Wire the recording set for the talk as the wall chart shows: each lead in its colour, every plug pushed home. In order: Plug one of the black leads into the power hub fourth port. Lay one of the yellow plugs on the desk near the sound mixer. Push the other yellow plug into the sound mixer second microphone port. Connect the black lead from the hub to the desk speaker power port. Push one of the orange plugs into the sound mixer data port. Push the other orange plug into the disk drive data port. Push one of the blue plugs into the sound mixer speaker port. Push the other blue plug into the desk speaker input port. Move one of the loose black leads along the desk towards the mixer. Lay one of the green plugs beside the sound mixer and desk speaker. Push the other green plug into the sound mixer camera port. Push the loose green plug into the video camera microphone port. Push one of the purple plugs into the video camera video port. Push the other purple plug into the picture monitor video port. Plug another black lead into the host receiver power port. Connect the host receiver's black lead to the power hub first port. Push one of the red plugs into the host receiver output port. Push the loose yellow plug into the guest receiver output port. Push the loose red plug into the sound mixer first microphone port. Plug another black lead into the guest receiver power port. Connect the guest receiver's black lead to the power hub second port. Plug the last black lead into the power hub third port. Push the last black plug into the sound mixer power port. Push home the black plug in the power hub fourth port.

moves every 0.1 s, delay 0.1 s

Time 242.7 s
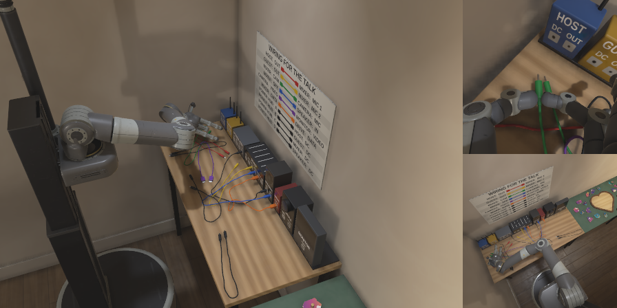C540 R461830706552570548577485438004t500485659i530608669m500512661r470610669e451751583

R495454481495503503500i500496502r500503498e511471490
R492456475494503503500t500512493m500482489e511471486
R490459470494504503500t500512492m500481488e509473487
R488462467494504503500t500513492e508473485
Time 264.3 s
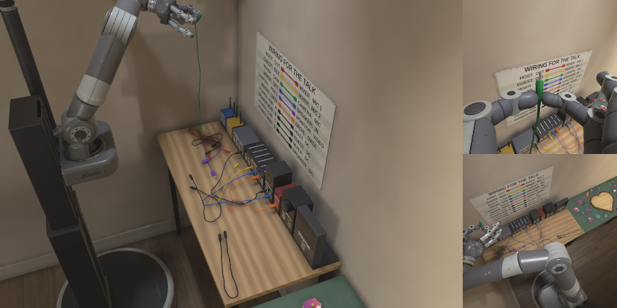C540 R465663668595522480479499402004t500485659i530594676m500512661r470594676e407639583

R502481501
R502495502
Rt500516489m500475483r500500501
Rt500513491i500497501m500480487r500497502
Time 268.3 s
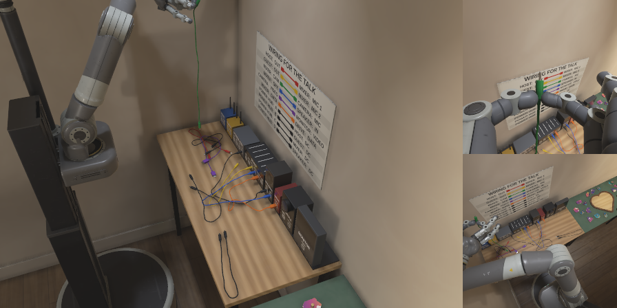C540 R465652667595523480479500402004t500485659i530595676m500512661r470594676e406639582

hold
hold
hold
hold
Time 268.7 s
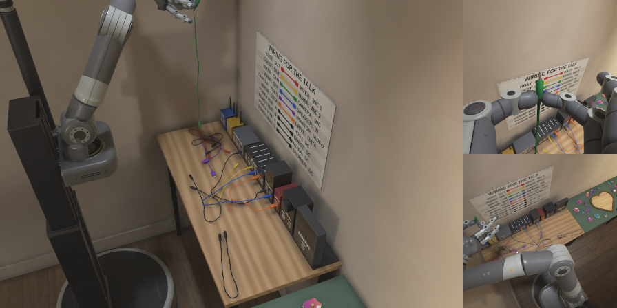C540 R465652667595523480480500402004t500485659i530595676m500512661r470594676e406639582

hold
hold
hold
hold
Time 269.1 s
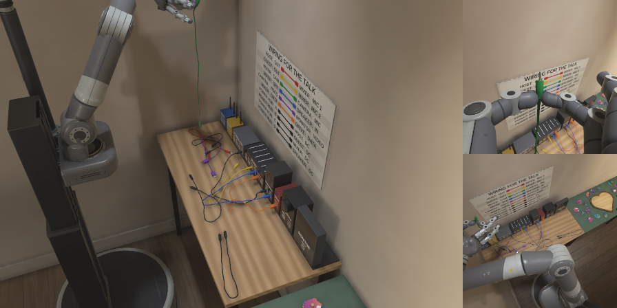C540 R465652667595523480479500402004t500485659i530595676m500512661r470594676e406639582

hold
hold
hold
hold
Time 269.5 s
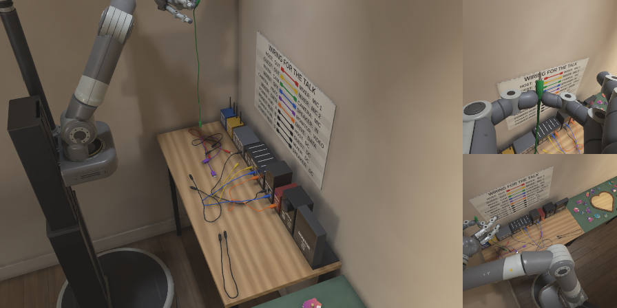C540 R465652667595523480479500402004t500485659i530595676m500512661r470594676e406639582

hold
hold
hold
hold
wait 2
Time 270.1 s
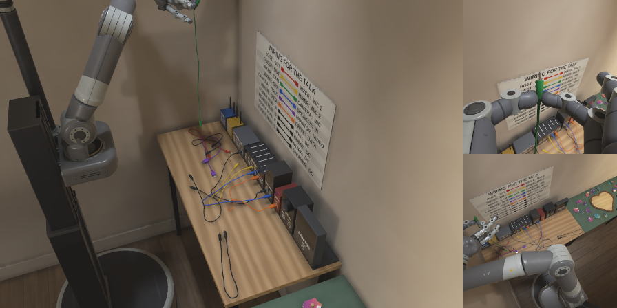C540 R465652667595523480479500402004t500485659i530595676m500512661r470594676e406639582

R503501491500501499500
R507503481500502498500
R511504470500503498500e498493477
R513506462499503498500e497492472
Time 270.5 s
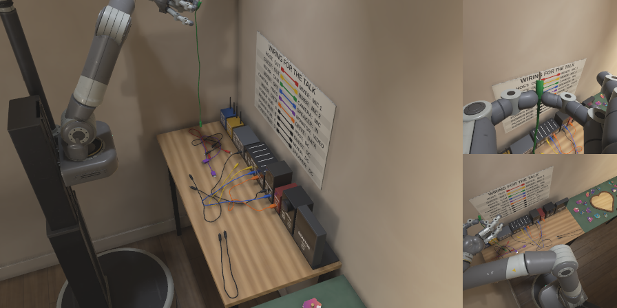C540 R467653662595521478478500403004t500485659i530595676m500512661r470594676e405637579

R515507458499504497500t500510493m500483489e493491470
R515507456499505497500t500512492m500481487e491491471
R516508455499506497500t500513491m500479485e491493472
R516508454499506497500t500515490m500476483e491495473
